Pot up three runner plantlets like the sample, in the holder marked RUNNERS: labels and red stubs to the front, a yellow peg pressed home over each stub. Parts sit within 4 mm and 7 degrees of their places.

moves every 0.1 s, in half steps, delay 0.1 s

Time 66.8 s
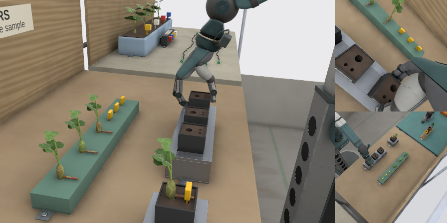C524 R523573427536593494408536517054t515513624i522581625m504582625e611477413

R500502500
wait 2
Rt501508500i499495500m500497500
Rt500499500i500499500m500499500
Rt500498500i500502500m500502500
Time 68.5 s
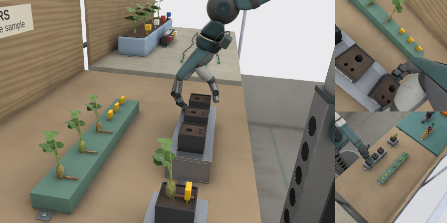C524 R523573427535594494408535517069t515505624i521587625m504590625e611477413

hold
Rm500501501
hold
R502500502t500493500i500513499m501509500
R502492502i500515499m501511500
R500480502t500492500i500516498m501513499
R500468500i500503500m500507499
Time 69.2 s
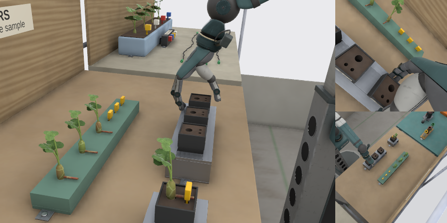C524 R523573427535594494408535517084t515500624i521600625m504597626e612477413

R502456500i500494501m499499500
R500446500m499495500
R500456500i500496500
R500478500m500498500
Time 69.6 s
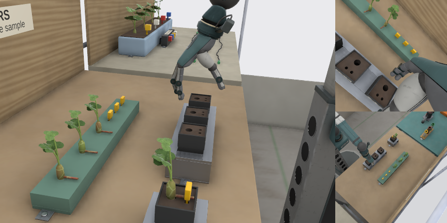C524 R523564427535593494408536517090t515495624i521600625m504600625e615476413

Ri500499500
hold
hold
Rm500499500
Rt500498500i498502500m500488500
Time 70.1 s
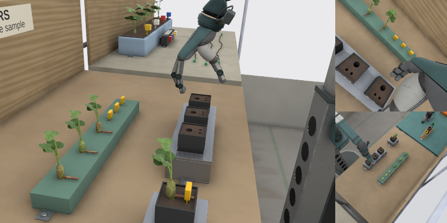C524 R523561427535593494408536517088t515495624i521598625m504598625e615476413

Rt500496500i496505500m501461485
Rt500494499i495506499m502450461
Rt500495499i496504499m502464454
Rm501485472
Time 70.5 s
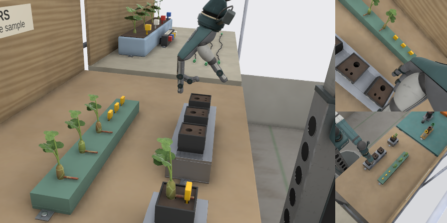C524 R523561427535593494408536517075t515491624i517604625m505558608e615476413

hold
Rm500499494
hold
R495500495502496502500t500516501i500489501
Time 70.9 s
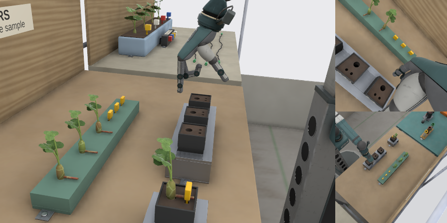C524 R523561427535593494408536517071t515488623i515605624m506543576e615476413

R484504485503488505500
R472506475505480507500t500514500i500486500
R463508466507474509500t500512500i500487500
R456510458508470513500t500515500i500486500
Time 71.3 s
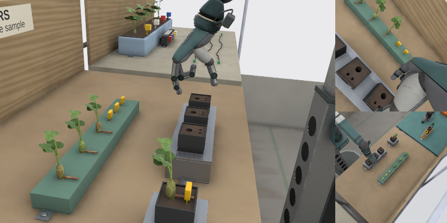C524 R519562424532595500406532508047t515505624i515590625m506543574e614476412

R451512452510466516500t500514500i500487500
R447514449511464518500t500511500i500488500
R446514449513464518500t500509500i500488500
R446512447513464518500t500498500i500499500
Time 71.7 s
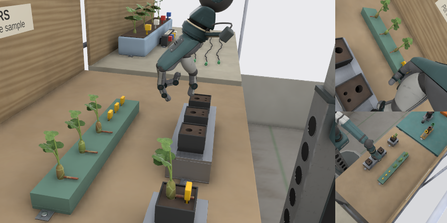C524 R508565415519597515403521485023t515521624i515573625m506543574e609478410

R444512446513464518500t500504499i500494499m500500499
R446514447513466518500t500503500i500497500m500501500
R446514447513468520500
R446514447513468520500t500499500i500501500m500500501
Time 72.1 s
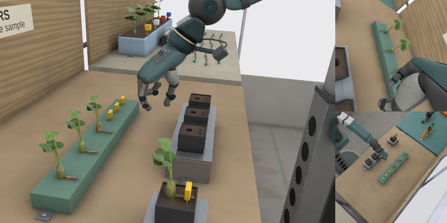C524 R495567404501596527408511462017t515524624i515568625m506544574e603481406

R446514447515468521500t501506499i501493499m500500499
R447516449515470521500t500499500i500501500m500500501
R447516449515470521500t500505499i500496499m500500499
R449516449515472519500t499498501i499502501m500500501
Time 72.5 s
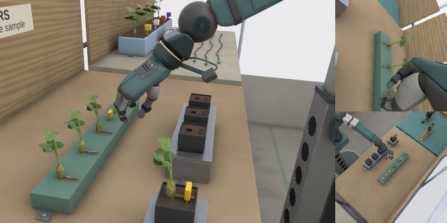C524 R484570395482592535417504444013t516527624i516565625m506544574e596485403

R449514451515474521500t500504500i500497500m500500499
R453512454513476518500t501508498i501492498m500500497
R460512461512480516500t500499500i500501500m500500501
R469510469510484514500m500500502
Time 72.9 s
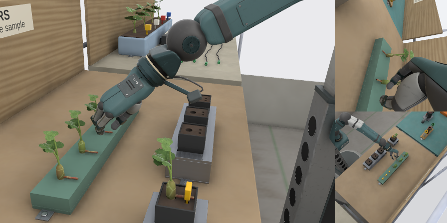C524 R471573384460583540430501428006t516532623i516561624m506544572e590490399

R476508476508488511500
R482504483505492509500
hold
hold
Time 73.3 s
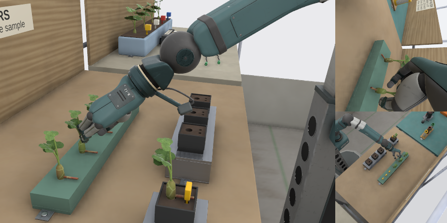C524 R465574379451577540436500423014t515527624i516567625m506544574e586493397

R502500498
hold
hold
R486514500
R474526500
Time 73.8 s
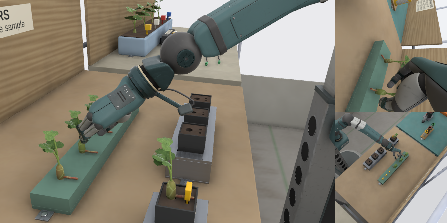C524 R466574379451577540436500423014t515526624i516567625m506544574e586493397

R473532504500502500500
R481526507
R491514507
hold
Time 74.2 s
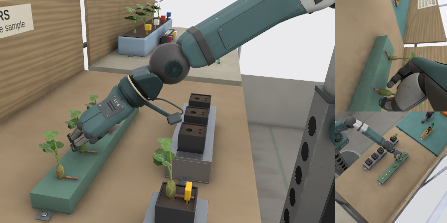C524 R461580380452578541436500424014t515526624i516567625m506544574e581499396

hold
hold
Rt500505500i500496500
hold
Rt500505500i500496500
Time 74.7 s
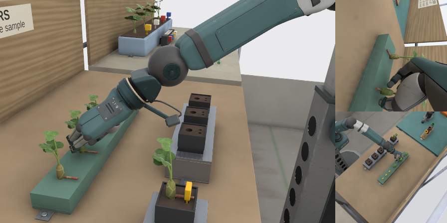C524 R460581380452577541435500424013t515527624i516566625m506544574e580499396

Rt500504500i500496500
Rt500504500i500496500
Rt500504500i500495500
Rt500504500i500499500
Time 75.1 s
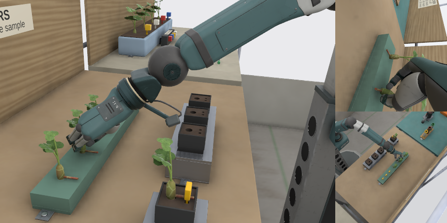C524 R460581380452577541435500424005t515533624i516561625m506544574e580499396

Rt500500499i500498500
Rt500503499i501495499m500500498
Ri501495498m500500497
R500496500t500504499m500500497
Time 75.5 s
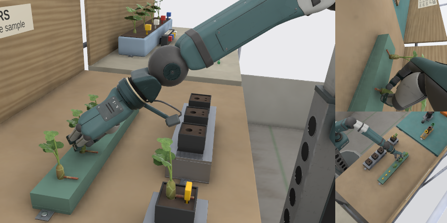C524 R460581380451577541435500424002t515535624i516560626m506544574e580499396

R500478500i500496499m500500497
R502458500m500500497
R510450504
R522454512m500500498
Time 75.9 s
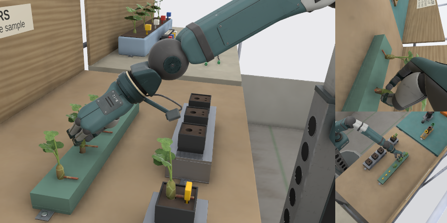C524 R460576380451577541435500424002t515535624i516559626m506544570e582497396

R550458526500502500500
R579460539500504500500
R596460546500506502500
R603460549500506502500
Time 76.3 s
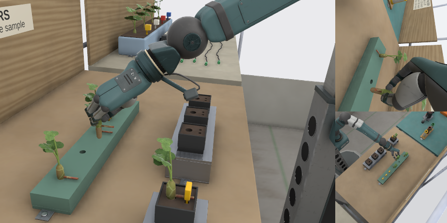C524 R471567385452577542434500425001t515535624i516559626m506544568e592488399

R605460551500506500500
R607458554500508500500
R605458553500508500500
R601460553502508500500
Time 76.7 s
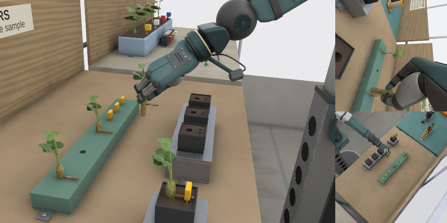C524 R493558396452576544431498428001t515535624i516558626m506544568e614476404

R588466547502508498500
R571474538500506498500
R539484523
R513494510500502500500
